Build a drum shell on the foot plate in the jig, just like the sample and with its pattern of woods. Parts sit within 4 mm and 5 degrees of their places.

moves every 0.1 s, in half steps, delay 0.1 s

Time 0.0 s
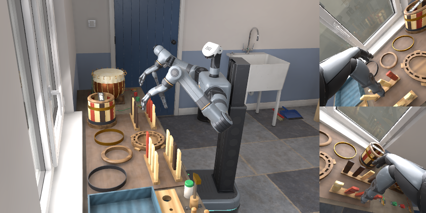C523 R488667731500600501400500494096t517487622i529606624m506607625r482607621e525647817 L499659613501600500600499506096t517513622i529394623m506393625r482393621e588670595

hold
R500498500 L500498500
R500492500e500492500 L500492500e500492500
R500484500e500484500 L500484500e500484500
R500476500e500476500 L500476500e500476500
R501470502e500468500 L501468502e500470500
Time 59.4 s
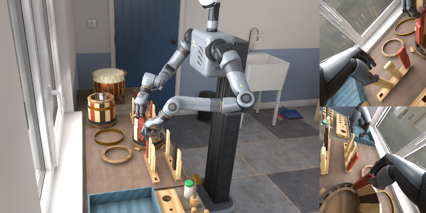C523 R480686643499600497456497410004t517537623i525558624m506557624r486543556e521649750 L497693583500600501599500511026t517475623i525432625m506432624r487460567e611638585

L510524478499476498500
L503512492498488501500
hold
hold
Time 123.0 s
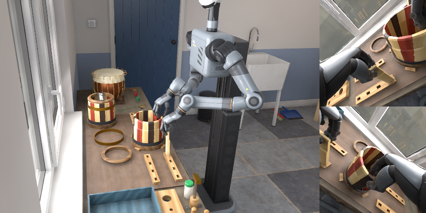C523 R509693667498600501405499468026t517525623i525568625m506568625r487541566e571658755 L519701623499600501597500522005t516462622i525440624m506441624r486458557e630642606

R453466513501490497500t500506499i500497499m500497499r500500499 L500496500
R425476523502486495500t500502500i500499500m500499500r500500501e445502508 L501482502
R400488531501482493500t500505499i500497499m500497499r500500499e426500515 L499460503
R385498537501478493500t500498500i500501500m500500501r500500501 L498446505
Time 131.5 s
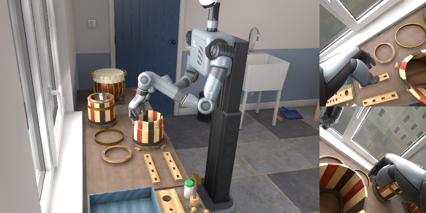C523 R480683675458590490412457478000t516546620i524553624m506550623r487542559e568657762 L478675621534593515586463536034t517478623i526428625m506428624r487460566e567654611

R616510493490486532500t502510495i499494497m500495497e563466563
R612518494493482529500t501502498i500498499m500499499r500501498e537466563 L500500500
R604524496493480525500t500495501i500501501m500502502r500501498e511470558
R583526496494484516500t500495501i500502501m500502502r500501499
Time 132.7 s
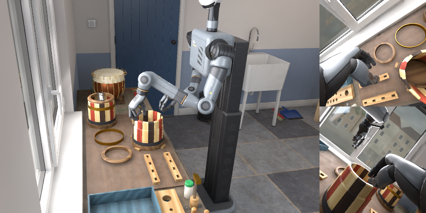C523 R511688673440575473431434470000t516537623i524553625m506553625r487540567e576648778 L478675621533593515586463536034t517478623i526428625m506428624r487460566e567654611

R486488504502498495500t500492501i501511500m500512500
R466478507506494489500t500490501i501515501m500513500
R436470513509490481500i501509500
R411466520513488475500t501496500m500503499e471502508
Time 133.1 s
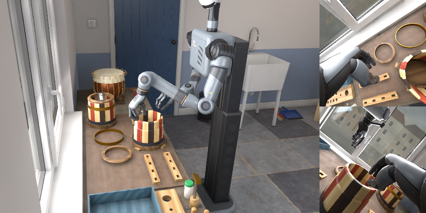C523 R504684674447581474427441464021t516528624i525566626m506566625r487540567e576647779 L479675621533593515586464536034t517478623i526428625m506428624r487460566e567654611

R397476523516486472500e428504510
R393492523517484469500e384496518
R388516523520482466500e355482521
R382540523522482465500e343466513
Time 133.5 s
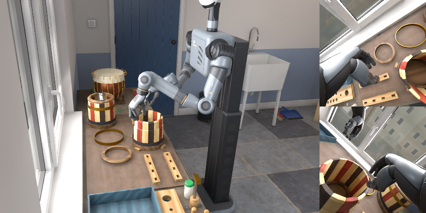C523 R478684680473595482422468446023t517527624i525567625m506566624r487540567e553646783 L478675621533593515586464536034t517478623i526428625m506428624r487460566e567654611

R380562524523482467500e348456500
R383580525524482468500
R386592523525484470500
R390596522525484470500
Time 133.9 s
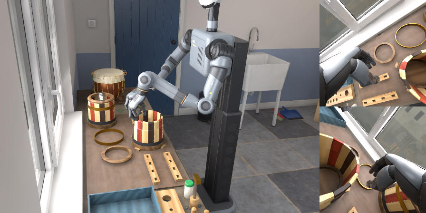C523 R456700685494600496425493434023t517527624i525567625m506566624r487540567e523636779 L478675621533593515586464537034t517478623i526428625m506428624r487460566e567654611

R408598519520486476500
R432598513515490483500
R464594506509496490500
R488584503
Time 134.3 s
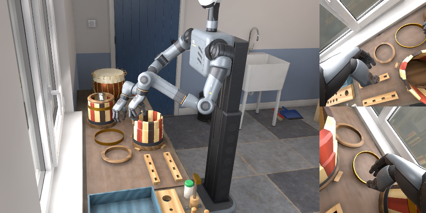C523 R440721688508599508431512429023t517527624i525567625m506566624r487540567e508634764 L478676621534593515586463536034t517478623i526428625m506428624r487460566e567654611

R503564501
R504536500
R502514499
hold
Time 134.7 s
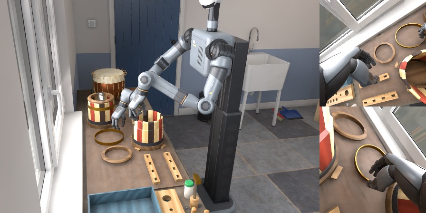C523 R441730689508599508431512429023t517527624i525567625m506566624r487540567e509638758 L478675621533593515586463536034t517478623i526428625m506428624r487460566e567654611

hold
R500500500
hold
R502504499
R502512499
R502524499
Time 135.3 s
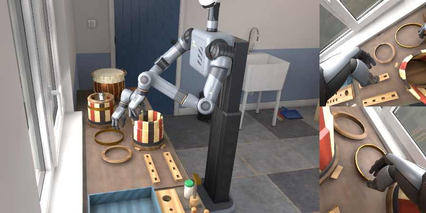C523 R441731689508599508431512429023t517527624i525567625m506566624r487540567e509638758 L478675621533593515586463536034t517478623i526428625m506428624r487460566e567654611

R500536500500498500500t500502500i500498500
R500536500t500506500i499493500m500496501
R500526500t500506500
R500514500t500505500i499493499m500495500
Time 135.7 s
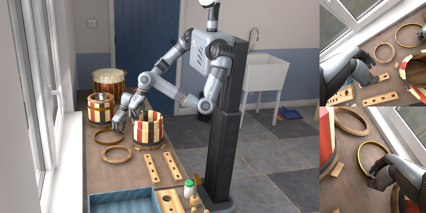C523 R441738688508599508431512428016t517530624i525563625m506564625r487540567e510640752 L478675621533593515586463536034t517478623i526428625m506428624r487460566e567654611

R501504502t500505500i499493500m500494500
Rt500505500i499494500m500494500
Rt500505500i499494500m500494500
Rt500505500i500497499m500494499
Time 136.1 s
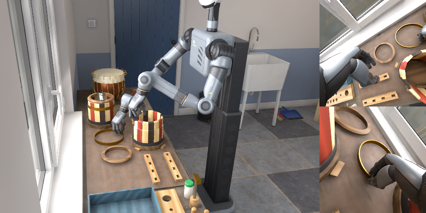C523 R441739689508599508431511428003t517536624i524555626m506557625r487540567e510640752 L478675621533593515586463536034t517478623i526428625m506428624r487460566e567654611

Rt500502500i500497499m500497499
Rt502515494i499490496m500493496r500500499
R500496500t504529486i499483493m500487492r500500497
R500488500t505537479i498479490m500483490
R499474498t505536480r500500497
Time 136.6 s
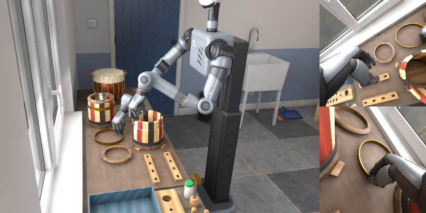C523 R441738689508599508431512428000t517539623i524553625m506554624r487540565e510640753 L478675621534593515586463536034t517478623i526428625m506428624r487460566e567654611

R497458499i498479490r500500497
R498440494500504500500r500500497
R498424490500508500500r500500497e491476536
R500412485498514501500e496480536
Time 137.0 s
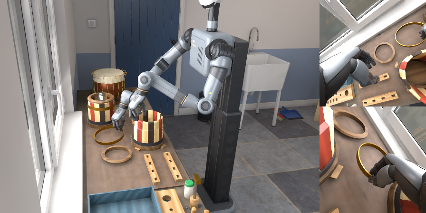C523 R440728688508599508430511430000t516540623i524554625m506554624r487540561e509637760 L478675621534593515586463536034t517478623i526428625m506428624r487460566e567654611

R505408481497520503500t506533481i498478489m500482489r500501497e508490536
R511408480493524509500
R514406481487528516500
R518408482485528521500t506531483i498475488m500480487r500501499
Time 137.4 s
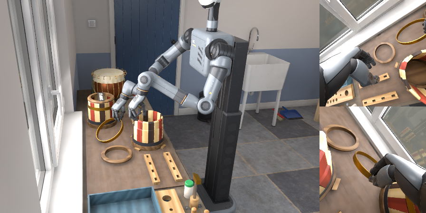C523 R442706683503600502417503444000t516542622i524555626m506556626r487541558e513637768 L478676621534593515586463536034t517478623i526428625m506428624r487460566e567654611

R527410482485524526500
R543420484484520530500
R561430485483516533500
R583446487483510533500e582532525
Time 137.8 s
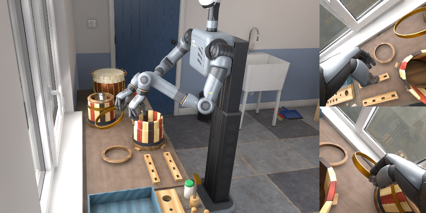C523 R451688680482598492411480459000t516542622i524555626m506556625r487542557e526643773 L478676621534593515586463536034t517478623i526428625m506428624r487460566e567654611

R603464488486504534500e592530524
R612482488486500534500e604526522
R614494487485498532500e606520516
R615500489487500531500e603512514
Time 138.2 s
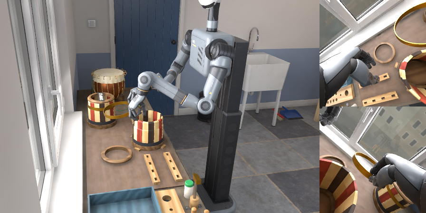C523 R470683677462591483417459463000t516542622i524555626m506556625r487542557e547648778 L478675621534593515586463536034t517478623i526428625m506428624r487460566e567654611

R615500489487500531500e590504513
R614502487488498529500e570496512
R612506488490498524500e554494510
R599512489492498518500e538494504
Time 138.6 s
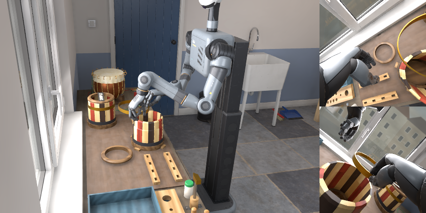C523 R497684674444579475428439468000t516542622i524555626m506556625r487542557e564648780 L478675621534593515586463536034t517478623i526428625m506428624r487460566e567654611

R580518490t507531484m500479487r500501499e528498499
R556516494498500505500
R533510497
R517504499
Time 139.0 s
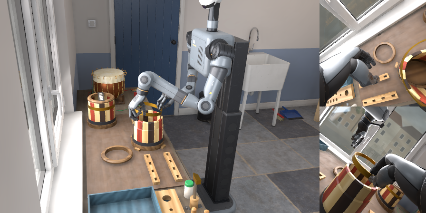C523 R511688673440576474431435469000t517541622i524555626m506556625r486543556e569648780 L478675621534593515586463536034t517478623i526428625m506428624r487460566e567654611

hold
R502498499
hold
hold
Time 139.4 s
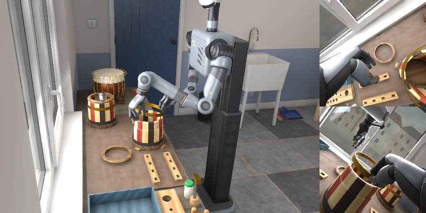C523 R512688673441576474431435469000t517541622i524555626m506556625r486543556e569648780 L478675621534593515586463536034t517478623i526428625m506428624r487460566e567654611

R500498500 L499500507
R498500501501500497500 L496502517
R496500500504500490500 L489504535501500497500
R496502500508500482500 L483506557
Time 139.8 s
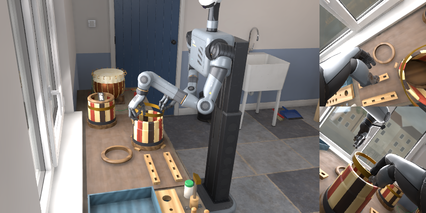C523 R511688673443578475429437468000t517541622i524555626m506556625r486543556e570648779 L478676623534593515586463536034t517478623i526428625m506428624r487460566e565654612

R494502500509500479500 L477506575501500497500e468492511
R496502500508500482500 L474508584501498497500e462484498
R497502499505500487500 L474508584501498497500e458480498
R500504500 L475508580e457482507
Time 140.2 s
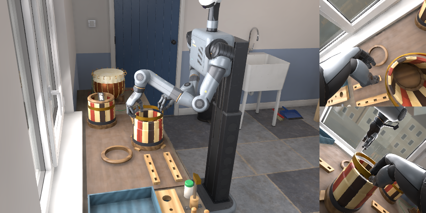C523 R511690673456588480420452464000t517541622i524555626m506556625r486543556e573649778 L472678642536592515584461537034t517478623i526428625m506428624r487460566e557651614

R500506500500500500500 L479510569502500499500e461484505
R500510500t507531484m500479486 L483512557e468484500
R500512500 L489524537502498499500e479486491
R500512500 L496540517e493494488
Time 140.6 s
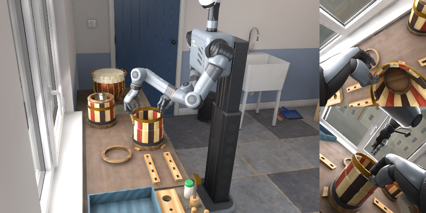C523 R510692673457588481419453464000t517541622i524555626m506556625r486543556e572649777 L468680653537592516584460537034t517478623i526428625m506428624r487460566e550648614

R500508500 L499548503e506502493
R502504499 L501550497
R502502499 L502540499
L501524502
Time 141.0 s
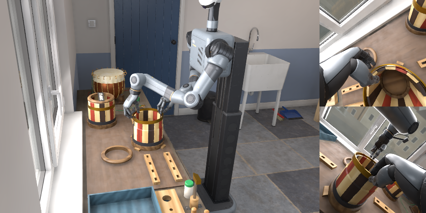C523 R510694673457588481420453464000t517541622i524555626m506555625r486543556e572649777 L468691654537591516583459537034t517478623i526428625m506428624r487460566e552648613

L501510502
R500502500 L500504500
hold
Rt507530485i498475487m500478486
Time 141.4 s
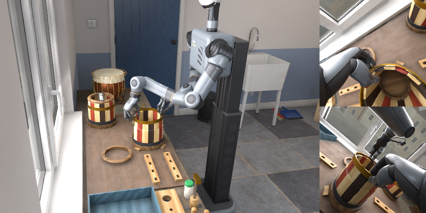C523 R510694673457588481420453464000t517541622i524555626m506556625r486543556e572649777 L468693655537591516584460537034t517478623i526428625m506428624r487460566e552648614

hold
L503498501
L505500502
L510500502
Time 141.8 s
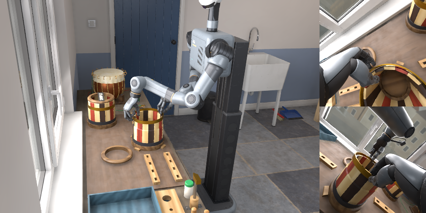C523 R510694673457588481420453464000t517541622i524554625m506555625r486543556e572649777 L469693655537591516584460537034t517478623i526428625m506428624r487460566e552649614

L512500504
R497502499 L510498504498500501500
R495502498t507529486i498478490m500480488 L508498503
R490500496500500500500t503515495i499488496m500490495
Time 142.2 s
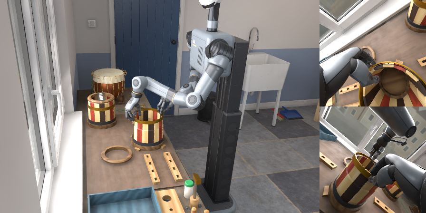C523 R510694673457588481420453464000t517541622i524554625m506555625r486543556e572649777 L471693655536592516584460537036t517478623i526426625m506426625r487460566e554649613

R484494494t500501500i500501500m500501500 L503502503i500503500m500503500
R482492492500500500500t500500499 Li500505500
R484490494t501503499m500500501 L503502503m500506499
R490492496m500501500 Li499508499
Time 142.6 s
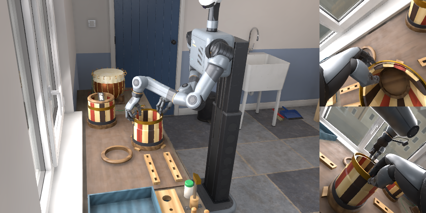C523 R508693672458589481419454464006t515532624i524554625m506556625r486543556e572650776 L470693655536592515584461538039t517479623i526423625m506423626r487460566e554649613

R490492498t501508498i500501500m500501500 Li499508499m500508498
R490492496t502504497i501508499m500507499r500499502 Li499509498m500508498
R490492496t502502497i501511500m500509500r500499505 Li499510498m500509498
R490494496t503508497i501506500m500504500r500499505 Lm500509498
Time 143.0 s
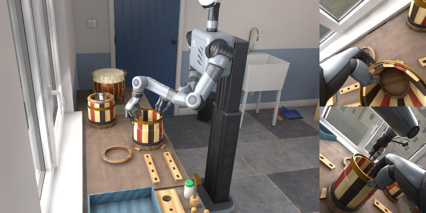C523 R507692671458589481419454464017t515525624i525559625m506560625r487542557e571650775 L470693655536592515584461538037t517479623i526425625m506426625r487460566e554649613

R490494496t502509497i500504500m500503500r500499505 Li499508499
R490496496t502507498i500505500m500506500r500499505 L504502505i499508499
R490498496t502503498i501509500m500510500r500499504 L504506505m500507498
R490506498t502504498r500499503 L506514504
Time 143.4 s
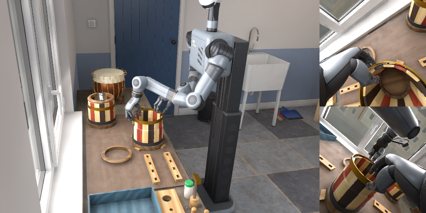C523 R506692671458589481419454464034t516518623i525569625m506569625r487541565e571651775 L470693655536592515584461538034t517479623i526428625m506428625r487460566e554649613

R493514499 L506520504
R497520499t502510499r500500501 L506524504
R497524499t502512499 L506526504
R497522499 L506526504i500505499
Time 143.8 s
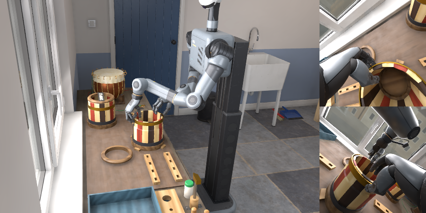C523 R506696671458589481419454464041t517515623i526573625m506573625r487540567e570651774 L471697655536592516584461538033t517479623i526429625m506429624r487460566e555650614

R497518499t501513499 L506522504m500504499
R497514499t501514499 L504518505
R497508499t501515499 L506512504i500504499
R497504499t501515499 L506506504m500504499
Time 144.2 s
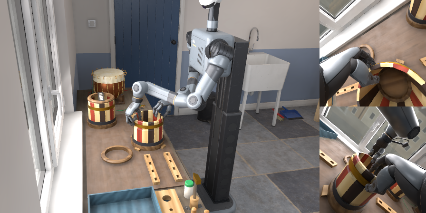C523 R506700671458589481419454464039t517516624i526573625m506573625r487540567e570651774 L471702655536592515584460538034t517479623i526428625m506429624r487460566e555650614

Rt501515498 Lm500504499
Rt501515498
hold
Rt502515498
R493498499 L504502505
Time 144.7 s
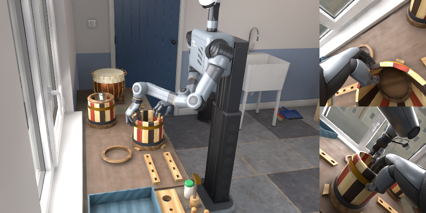C523 R507701671458589481419454464037t516519624i526573625m506573625r487540567e570651774 L471702655536592515584461538035t517479623i526427625m506427625r487460566e555650614

R493502499 L502504506
R494506500t502507499i501506500m500506500 L503506507i499507499
R496504500t502504499i501507500m500507500 L505506507t500501500i499506499m500505499
R501502502t501503499 L503504503t500506500i500500499m500499499
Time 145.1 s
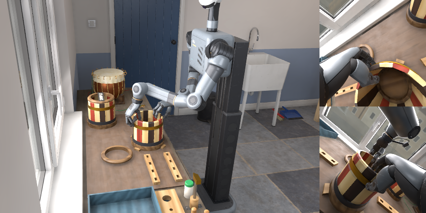C523 R506702671458589481419454464045t517517624i526578625m506579625r487540567e570651774 L471703656536592515584460537035t517479623i526428625m506428625r487460566e555650615

R505500502t501504499 L501500502i500498499m500497499
R506498504t501503499 L497498499t500505500i500497500m500496499
R505498502t500501499 L495500498i500497500m500496500
Rt500497500 L495500498i500497501
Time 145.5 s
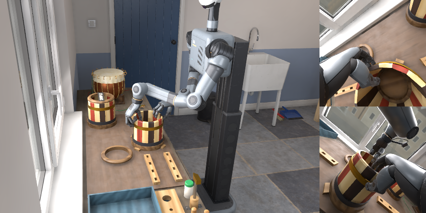C523 R508702672457588481419453464043t518520623i527580625m506580625r487540567e570651774 L470703656537592516584460537045t517485623i526424624m506423624r487460566e554650615

Rt499495501 Li500497500m500498501
Rt499495501 Li500498500
Li500499500
Rt499498500
R500494500 L500492500
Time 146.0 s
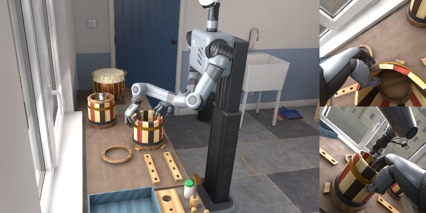C523 R508702672457588481419453464048t517514624i527580625m506580625r487540567e570651774 L470703655537592516584460537047t517485623i526422625m506422625r487460566e554650615

R500484500t500499500 L500482500
R500468500e499496507 L499464498
R500450500 L500446500
R498448501 L499442498500502500500
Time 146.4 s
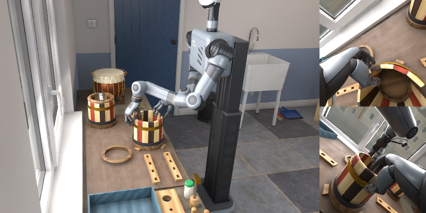C523 R508697672457588481419453464049t517514624i527580625m506580625r487540567e571650776 L470697655537592516584460537047t517485623i526422625m506422625r487460566e554649614

R495458504501502497500t500501500i500499500m500499500 L500450494499504503500t500499500m500501500
R477472512504508490500t500505500i500495500m500494500 L497464477497512508500t500498500i500501500
R452486524509514479500 L494478455495522513500t501491499i500504500m500504499r500500499e515490453
R425494538512522467500t500505500i499495500m500494500e477518471 L493502425494536522500t500497500i500502500m500502500r500500501
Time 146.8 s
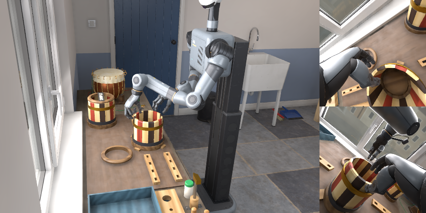C523 R502689675464592486414461467042t517517624i526576625m506575625r487540567e572651774 L469687650532594510589466530043t517482623i526423625m506423624r487460566e554648609

R403498547514530455500t500504500i500496500e453528455 L491528400495546530500t500494500i500503500m500504500r500501500
R390494554515532448500m500497499e435530443 L491556389497552534500t500502500i500501500m500500501r500500501
R388486559512532445500t501510498i500494499m500494498r500500498e419526434 L489578390497552534500t500502500
R389472561507532445500t500501500i500499500m500499500r500500499e403518428 L493594405500544530500m500499500
